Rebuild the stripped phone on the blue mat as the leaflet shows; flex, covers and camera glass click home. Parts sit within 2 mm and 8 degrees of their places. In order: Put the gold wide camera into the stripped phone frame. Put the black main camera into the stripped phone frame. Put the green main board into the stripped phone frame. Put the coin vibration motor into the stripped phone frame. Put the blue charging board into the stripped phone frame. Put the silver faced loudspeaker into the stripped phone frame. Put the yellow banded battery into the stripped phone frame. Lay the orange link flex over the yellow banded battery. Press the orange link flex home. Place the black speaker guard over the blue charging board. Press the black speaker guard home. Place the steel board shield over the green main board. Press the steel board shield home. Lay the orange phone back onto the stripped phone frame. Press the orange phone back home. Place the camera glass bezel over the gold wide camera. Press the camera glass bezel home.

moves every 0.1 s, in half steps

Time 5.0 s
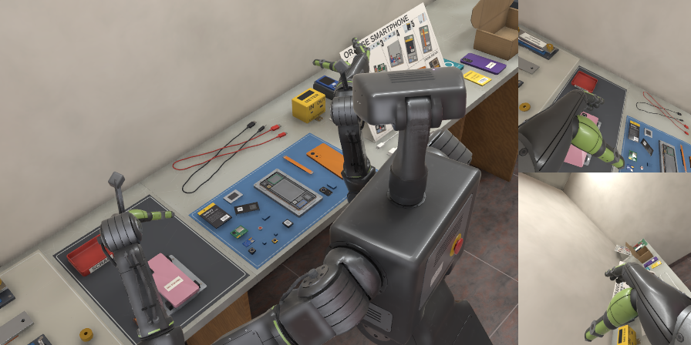C541 R533690575455504589588485545096t515488623i521606624m504606625r487607622l472604602e550768523 L417732478548556567587461470096t515512623i521394624m504394625r487393622l472396602e444743385

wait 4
L504496500
hold
hold
hold
Rm500499500
Ri498500500m500485500r500492501l500499501
Ri496500500m500453485r500462496l502480507
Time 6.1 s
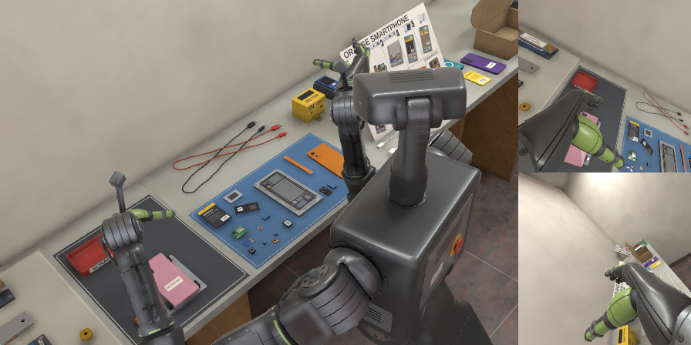C541 R533690575455504589588485545096t515488623i521606624m504606625r487607622l472604602e550768523 L418732479548556567587461470096t515512623i521394624m504394625r487393622l472396602e444743385

Ri495500500m501444465r502437471l505448498
Rm502457453r502446450l507437471
Ri498500500m502481463r502472451l505457452
Rr501495472l502486460
Rl500500481
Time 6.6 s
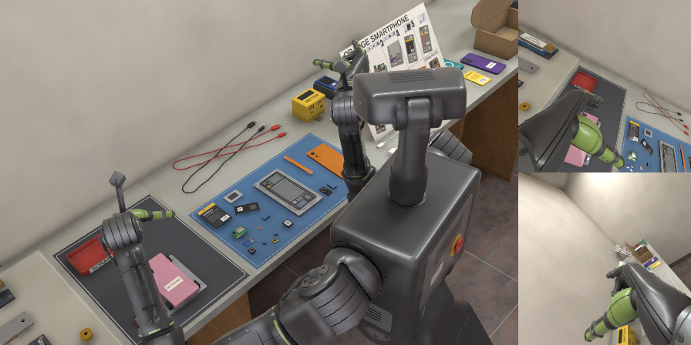C541 R533690575455504589588485545071t515488623i516605624m506544576r490540570l478538565e549768523 L418732479548556567587461470096t515512623i521394624m504394625r487393622l472396602e444743385

Rr500501497
R502498500r500500498l501500498
R494496499502496496500
R480490498503490490500
R463486495506484481500e507494515
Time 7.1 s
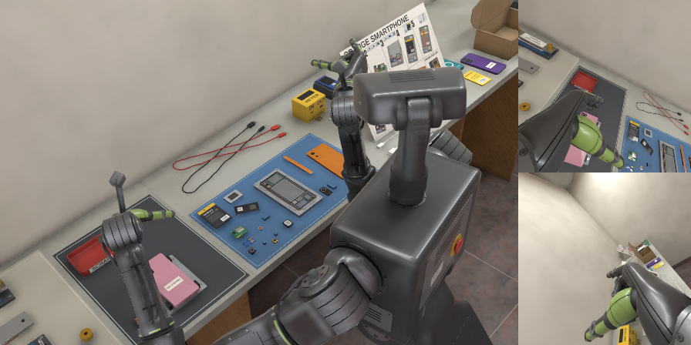C541 R530690575452505588586481548072t515488623i516605624m506543575r490540566l479539560e550767523 L418732479548556567587461470096t515512623i521394624m504394625r487393622l472396602e444743385

R445482491510476475500e514492523
R430480486513470469500e517488529
R418482479516466460500e519486532
R407488470520462452500e523484536
R400498459523458446500e526480538
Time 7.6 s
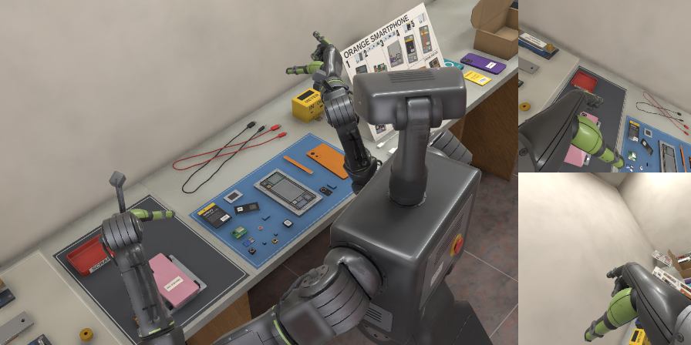C541 R509686570433514572558449564072t515488623i516605624m506543575r490540566l479539560e554764531 L418732479548556567587461470096t515512623i521394624m504394625r487393622l472396602e444743385

R397510449525454441500e530478541
R398526443526452437500e534474543
R404542437528450435500e536472543
R413560432530450433500e540468545
R429576430530450433500e542466542
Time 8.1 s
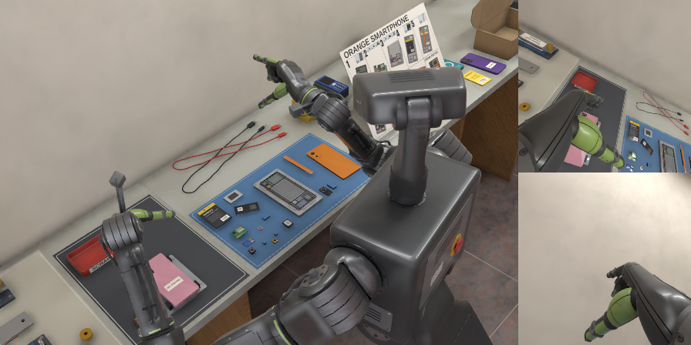C541 R481697554424545547488419558072t515488623i516606624m506543575r490540566l479539559e562756542 L418732479548556567587461470096t515512623i521394624m504394625r487393622l472396602e445743385

R446588433528448435500e544464540
R464596437524450438500e546462538
R481602444521452440500e545460534
R497600450515454444500e543460530
R512598457511456449500e543462526
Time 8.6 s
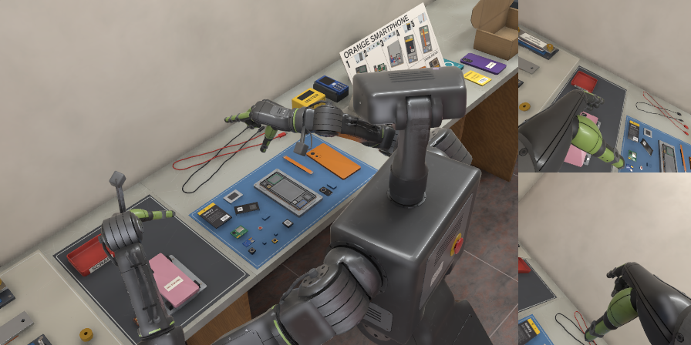C541 R473725538443577529426437522072t515488623i516606624m506543575r490540566l479539559e574746552 L418732479548556567587461470096t515512623i521394624m504394625r487393622l472396602e444743385

R525588462508460453500e540464524
R531578469504464459500e538466519
R534566475501468466500e534470515
R532554481497474472500e529474511 L502498500
R531544483496480478500e523480508
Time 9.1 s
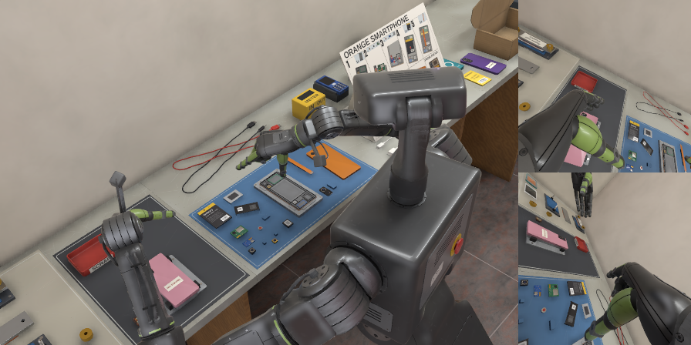C541 R481747530467593516406467493072t515488623i516606624m506543575r490540566l479539559e583738557 L418732479548556567587461470096t515512623i521394624m504394625r487393622l472396602e444743385

R527532487496484482500e519482506
R521522490497488488500e512488503
R514510495499494494500e508492503
R506504497500498496500
hold
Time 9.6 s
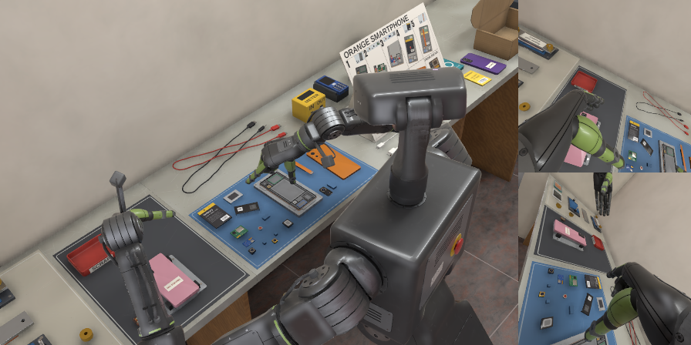C541 R486752528475596512404477485072t515488623i516606624m506543575r490540566l479539559e587735558 L418732479548556567587461470096t515512623i521394624m504394625r487393622l472396602e444743386

hold
R502498498
Rt500502501i500498501
R502496498t500512501i499489501
R502490496
R503486492500504500500t500513501i500487498
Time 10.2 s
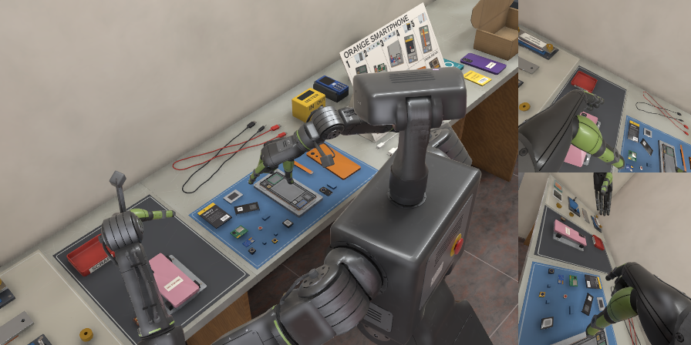C541 R486752527475596512404477485059t515496625i515596625m506543575r490540566l479539559e586735558 L418732479548556567587461470096t515512623i521394624m504394625r487393622l472396602e444743386

R503486484498508498500i500487489
R502492476498514496500t500503498i501485483
R503498468498516496500t500506493i501489485
R503504466498520496500t500510486i501490492
R501510466497522494500t500511483i501490498
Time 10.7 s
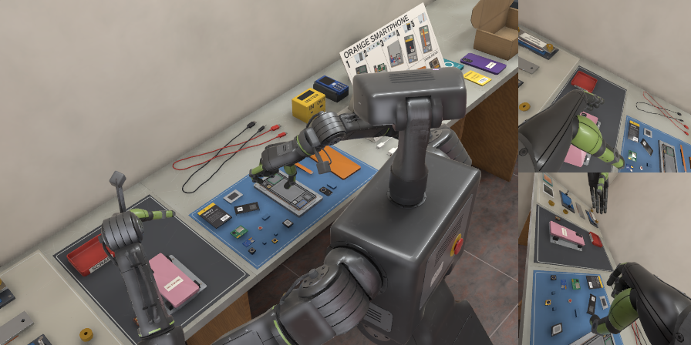C541 R486750522479597513402479496038t516507622i516577608m506543575r490540566l479539559e578737557 L418732479548556567587461470096t515512623i521394624m504394625r487393622l472396602e444743386

R501518468497524494500t500510487i501490500
R501522470495526494500t501510494i501495500
R502526474495526494500t501511498i500497500
R502528476495528494500t501506499i501496498m500500499
R502530480493528495500t500496500i500499500m500501500
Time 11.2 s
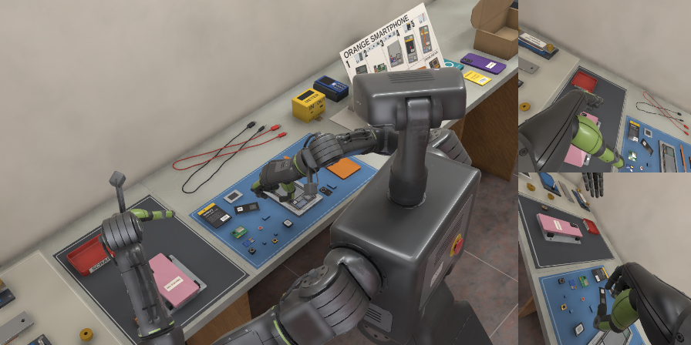C541 R486757514487598514403485521016t516524606i517567608m506543574r490540566l479539560e565745551 L418732479548556567587461470096t515512623i521394624m504394625r487393622l472396602e444743386

R503530484493530495500t501501500
R501532486493530493500i500501501
R501534488493530495500
R501536490493528495500t500504500
R501536492493528495500t500510497i501489496m500500498r500500498l500500499
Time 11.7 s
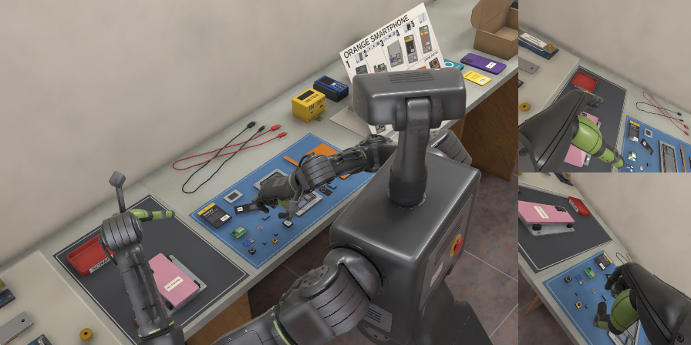C541 R487766509495599510413491548014t517526606i518566608m506544574r490540566l479539560e557752544 L418732479548556567587461470096t515512623i521394624m504394625r487393622l472396602e444743386

R501534492492528497500t499500500i500499500m500499500r500500499
R501536494492528497500t500499501r500500501l500500501
R502536496494526497500t500497501m500500501r500500501l500500501
R502536498494524499500e498516482
R502534500494520499500
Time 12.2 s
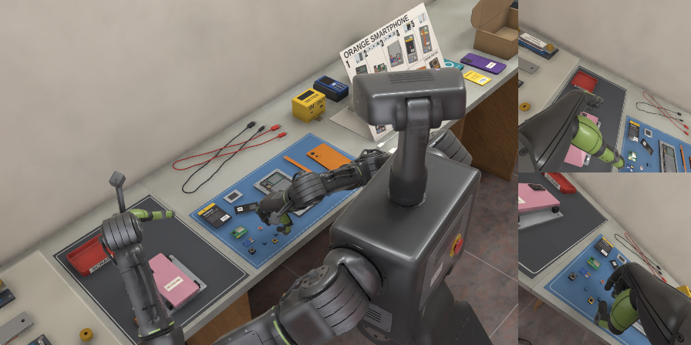C541 R487778507501600503429498570011t517528606i518565608m506543574r490540566l478539560e555759537 L418732479548556567587461470096t515512623i521394624m504394625r487393622l472396602e444743386

R502530500496518498500
R502526498496516498500
R502520500496514500500
R502514500498510500500
R502508500
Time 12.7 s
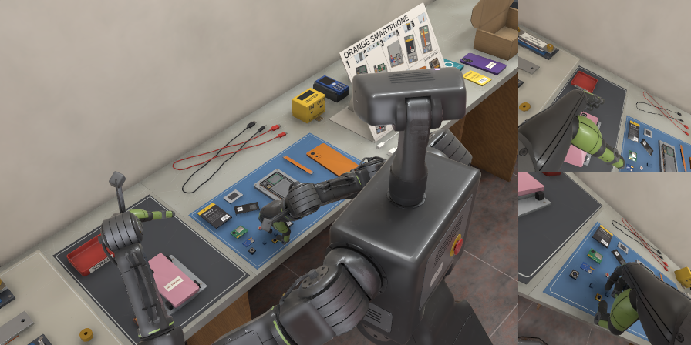C541 R487785507502600500440501580011t517529606i518565608m506544574r490540566l478539560e556763534 L418732479548556567587461470096t515512623i521394624m504394625r487393622l472396602e444743386

hold
hold
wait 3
R504496502
hold
hold
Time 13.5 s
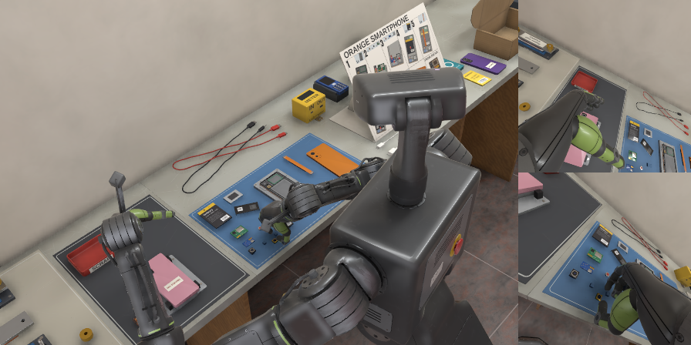C541 R487785507502600500440501580011t517529606i518565608m506544574r490540566l478539560e556763534 L418732479548556567587461470096t515512623i521394624m504394625r487393622l472396602e444743386

R502508500500500502500
R500518500502500502500
R502518500
R502512500
R502508502
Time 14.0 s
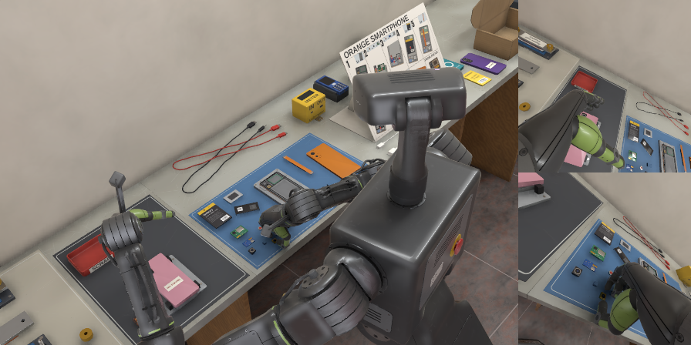C541 R487789507501600501440500580011t517529606i518565608m506544574r490540566l478539560e558764533 L418732479548556567587461470096t515512623i521394624m504394625r487393622l472396602e444743386

hold
R504500500
Rt500505500i500495500
hold
Ri500495500
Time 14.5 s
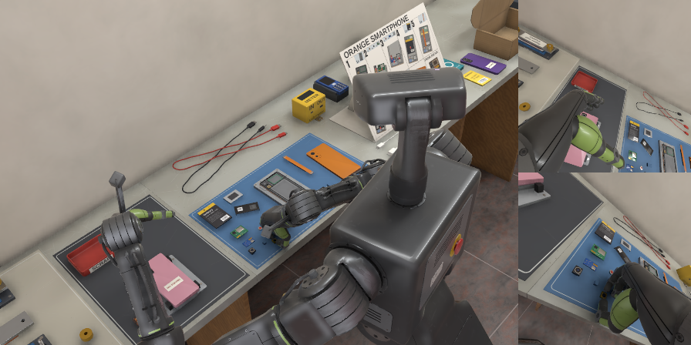C541 R487789507501600501440500580005t517532606i518561608m506544574r490540566l478539560e558764533 L418732479548556567587461470096t515512623i521394624m504394625r487393622l472396602e444743386

Ri500495500
Rt500501500i500495500
Rt500502500i500495500
Rt500503500i500495500
Rt500500499i500499499
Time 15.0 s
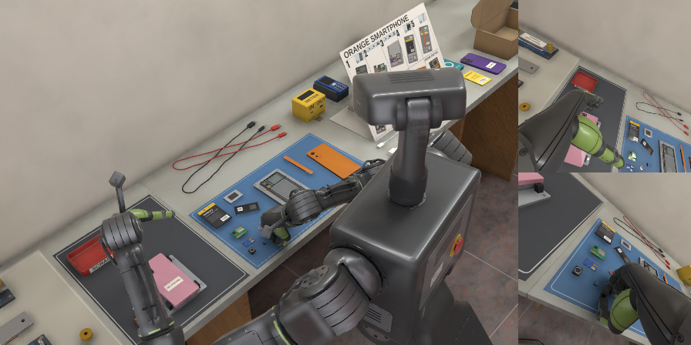C541 R487789507501600501440500580001t517534607i518557609m506544574r490540566l478539560e558764533 L418732479548556567587461470096t515512623i521394624m504394625r487393622l472396602e444743386

Rt501502498i501497497m500500498r500500498l501501498
Rt501503498i501496497m500500497r500500497
Rt501504498m500500497l501500497
R502496502m500500497r500500497l500500497
R502492502m500500497r500500497
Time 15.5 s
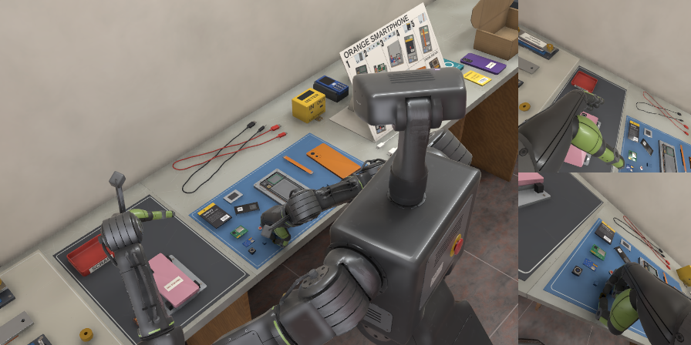C541 R487789507501600501440500580001t518534606i519557608m506544570r490540563l479539556e558764533 L418732479548556567587461470096t515512623i521394624m504394625r487393622l472396602e444743386

R502488500m500500497r500500497l500500498
R502484500m500500497r500500497l501501498
R502482500
R502482500m500500497r500501498l500501498
R502488500
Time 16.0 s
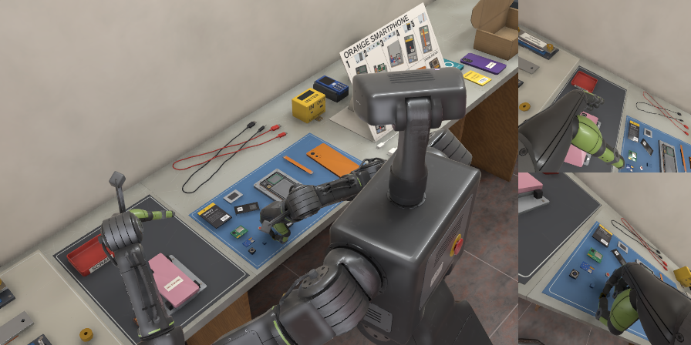C541 R487785507501600501440500580001t518534606i519557608m506544566r490540559l479541553e556763533 L418732479548556567587461470096t515512623i521394624m504394625r487393622l472396602e444743386

R502494500
Rm500501499r500501499l500501499
hold
R502496502
R503488508
R502480518
R501476534e508480523
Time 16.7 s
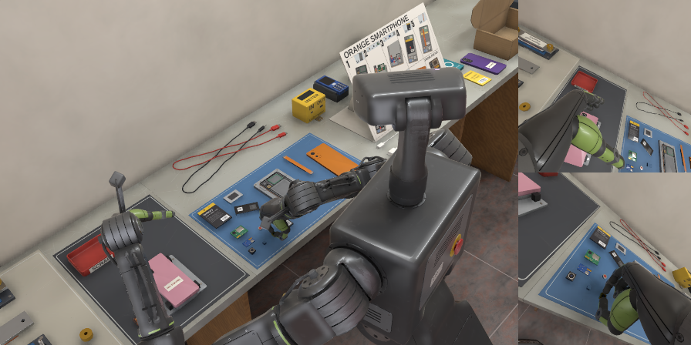C541 R487783509501600501440500580002t518534606i519557608m506545564r490542558l478542552e556762535 L418732479548556567587461470096t515512623i521394624m504394625r487393622l472396602e444743386

R501478552e517474533
R500482570498498500500
R500488584498496500500
R498490591
R498494593498496502500
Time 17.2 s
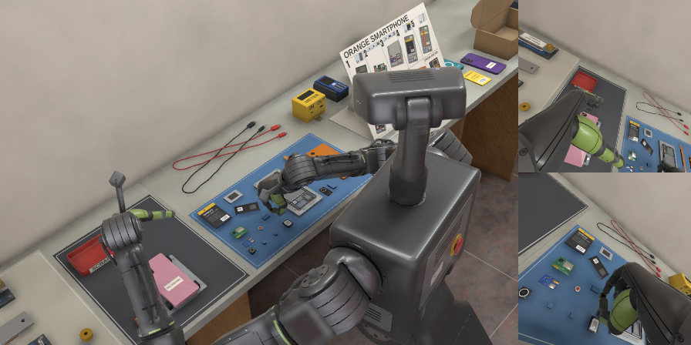C541 R486779529501600499438502579002t518534606i519557608m506545565r490542558l478542552e565755544 L418732479548556567587461470096t515512623i521394624m504394625r487393622l472396602e444743385

R498498593
R498504591498498500500
R498508583498498500500
R499510572500496502500
R499514556500498502500e519484512
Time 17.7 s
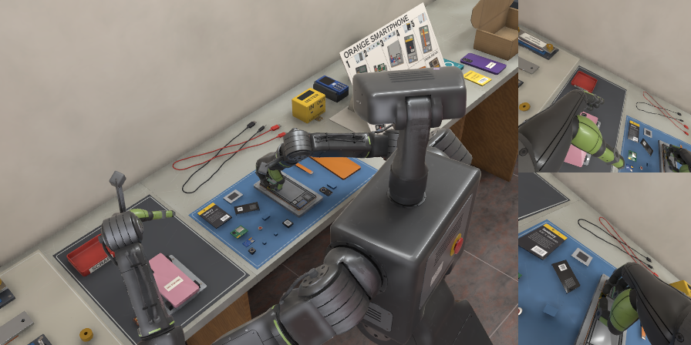C541 R485780552501600497436503577002t518534606i519557608m506545565r490542558l478542552e574749550 L418732479548556567587461470096t515512623i521394624m504394625r487393622l472396602e444743385

R500516540e513490509
R500514522e506498501
R501510510500498500500e504504498
Re502504498
R502500500
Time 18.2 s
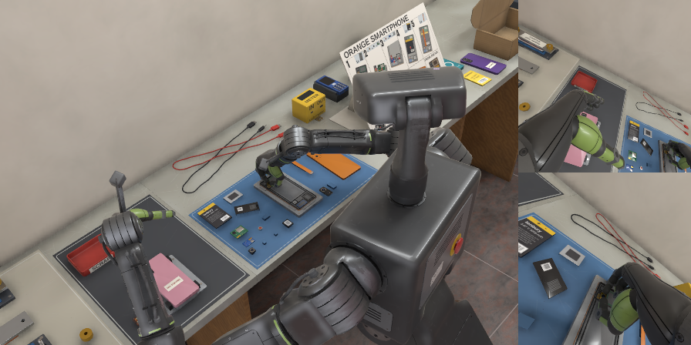C541 R485784559501600496435503576002t518534606i519557608m506545565r490542558l478542552e576748551 L418732479548556567587461470096t515512623i521394624m504394625r487393622l472396602e444743385

hold
hold
R500502498502502502500
R498506498504502502500
R500506498
R500504500
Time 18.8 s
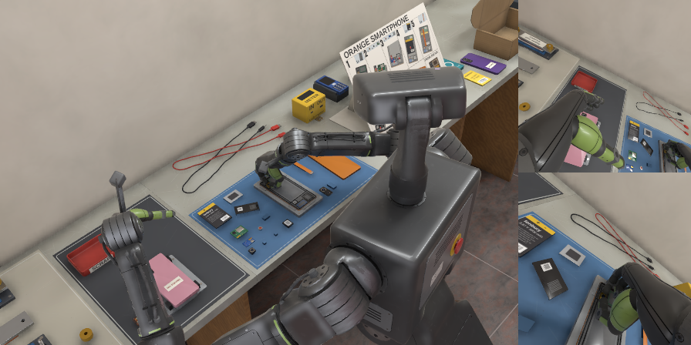C541 R485785559500600498436501577002t518534606i519557608m506545565r490542558l478542552e576749550 L418732479548556567587461470096t515512623i521394624m504394625r487393622l472396602e444743385

R502502498
R502500498
hold
hold
Rt500502499i501498499
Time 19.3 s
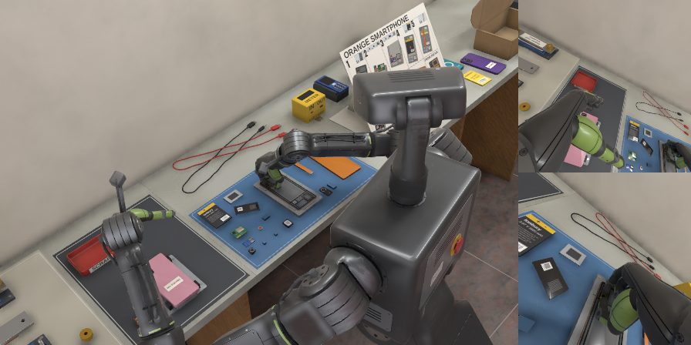C541 R485786559500600498436502577002t518534606i519557608m506545565r490542558l478542552e576749550 L418732479548556567587461470096t515512623i521394624m504394625r487393622l472396602e444743385

Rt500500499i500499500
Rt500498500i500502500
Rt500495501i499505500
Rt500495501
Rt500498500i499505500m500499504r500499503l500499501
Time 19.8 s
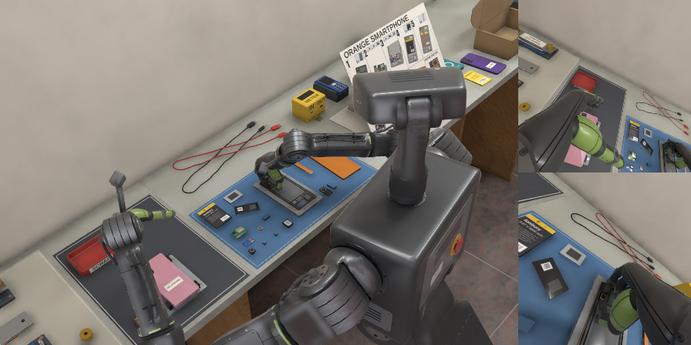C541 R484786559500600498436502577009t518529607i518561608m506545565r490542558l478542552e576749550 L418732479548556567587461470096t515512623i521394624m504394625r487393622l472396602e444743386

Rm500499507r500498503l501497503
Rm500499507r500499506l500499503
R502496500t500501500m500500505l500499502
R502492500m500500503l500500502
R502488500r500500502
